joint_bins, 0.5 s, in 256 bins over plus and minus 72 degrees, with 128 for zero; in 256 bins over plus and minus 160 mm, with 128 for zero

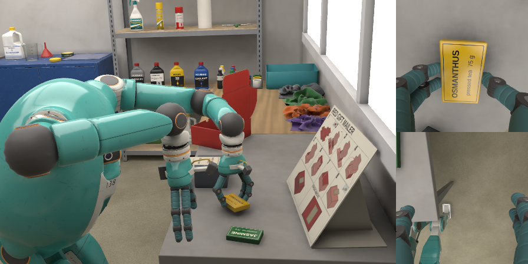R joints 95 99 -63 127 -81 83 -37, 415 -317 952, 11 0 -99, -1 -100 0, 126, tips 0 -75 145, 12 74 147, -12 74 147. L joints 96 38 -68 92 -99 91 -70, 497 26 834, 0 -1 -100, -81 -59 1, 50, tips 0 33 145, 12 -34 147, -12 -34 146. Torso joints 416. Base. Camera 573 -1273 1463, -13 94 -30, 99 12 -4

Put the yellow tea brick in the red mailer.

128 128 128 128 128 128 128 255 128 128 128 128 128 128 128 128 128 133 150 141 153 144 140 137 71 128 128 128 128 128 128 128 128 128 128 128 128 128
